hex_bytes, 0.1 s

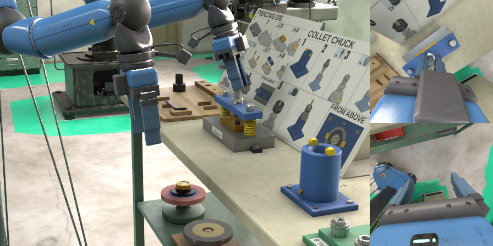R -73 349 1098, 11 99 -6, 30 -9 -95, 94. L 139 356 1522, 29 95 -14, -43 0 -90, 21. Base. Camera 489, 0 29 96, 100 0 0

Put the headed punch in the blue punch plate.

8008008008008008000007E57FE855800800800FFF800800800
